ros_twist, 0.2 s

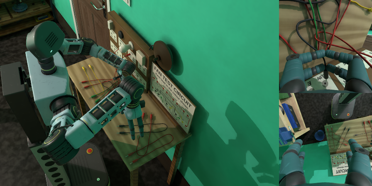R 315 -355 436, 0 0 -100, 0 100 0, 112, tips 19 -66 131, 19 66 131, -19 66 131, -19 -66 131. L 473 237 46, -1 50 -86, -16 85 50, 0, tips 19 5 110, 19 -6 110, -19 -9 108, -19 9 108. Base. Camera 103 -936 1382, 24 59 -77, 93 -37 2

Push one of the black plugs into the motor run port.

right_twist: {linear: {x: 0.000, y: 0.000, z: 0.000}, angular: {x: 0.00, y: 0.00, z: 0.00}}
right_gripper: {position: 0.112}
right_thumb: {thumb_x: 0.000, thumb_y: 0.000, thumb_z: 0.000}
right_index: {index_x: 0.000, index_y: 0.000, index_z: 0.000}
right_middle: {middle_x: 0.000, middle_y: 0.000, middle_z: 0.000}
right_ring: {ring_x: 0.000, ring_y: 0.000, ring_z: 0.000}
left_twist: {linear: {x: 0.015, y: 0.003, z: -0.003}, angular: {x: 0.02, y: 0.06, z: -0.13}}
left_gripper: {position: 0.000}
left_thumb: {thumb_x: 0.000, thumb_y: 0.000, thumb_z: 0.000}
left_index: {index_x: 0.000, index_y: 0.000, index_z: 0.000}
left_middle: {middle_x: 0.000, middle_y: 0.000, middle_z: 0.000}
left_ring: {ring_x: 0.000, ring_y: 0.000, ring_z: 0.000}
cmd_vel: {linear: {x: 0.000, y: 0.000}, angular: {z: 0.00}}
